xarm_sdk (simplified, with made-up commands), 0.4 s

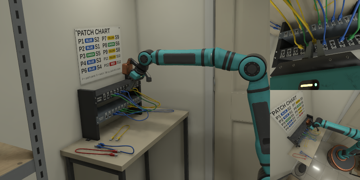R 836 136 235, 56 6 -82, -11 99 0, 13. Camera -175 1374 599, 60 -76 -23, -79 -61 -6
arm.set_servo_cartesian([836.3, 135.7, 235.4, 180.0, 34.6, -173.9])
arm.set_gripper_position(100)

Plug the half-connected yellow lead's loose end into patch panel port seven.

arm.set_servo_cartesian([837.3, 136.9, 229.4, 179.9, 34.5, -173.9])
arm.set_gripper_position(0)
